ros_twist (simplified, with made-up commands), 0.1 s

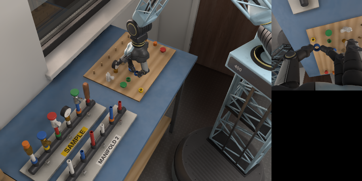R 421 -424 161, 0 -2 -100, 15 -99 2, 19, tips 0 -22 175, 30 106 172, 0 20 178, -30 95 176. Base. Camera 1024 362 1154, -40 -52 -75, -81 59 2

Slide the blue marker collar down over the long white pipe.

twist: {linear: {x: 0.206, y: 0.104, z: 0.058}, angular: {x: 0.00, y: 0.00, z: 0.23}}
gripper: {position: 0.004}
thumb: {thumb_x: 0.000, thumb_y: 0.000, thumb_z: 0.000}
index: {index_x: 0.000, index_y: 0.000, index_z: 0.000}
middle: {middle_x: 0.000, middle_y: 0.000, middle_z: 0.000}
ring: {ring_x: 0.000, ring_y: 0.000, ring_z: 0.000}
cmd_vel: {linear: {x: 0.000, y: 0.000}, angular: {z: 0.00}}
